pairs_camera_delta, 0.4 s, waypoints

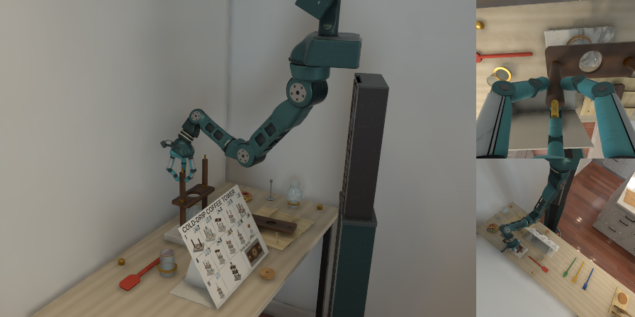R -218 75 2093, -3 94 35, 87 -14 46, 21, tips 0 -19 150, 15 9 150, -17 10 151. Base. Camera 1094, 3 -94 -35

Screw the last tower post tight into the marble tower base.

position x=+0 y=+1 z=+0 rotation rx=+0.0 ry=+0.1 rz=+0.0 grip=+3 thumb thumb_x=+0 thumb_y=-1 thumb_z=+0 index index_x=+1 index_y=+1 index_z=-1 middle middle_x=-1 middle_y=+1 middle_z=-1
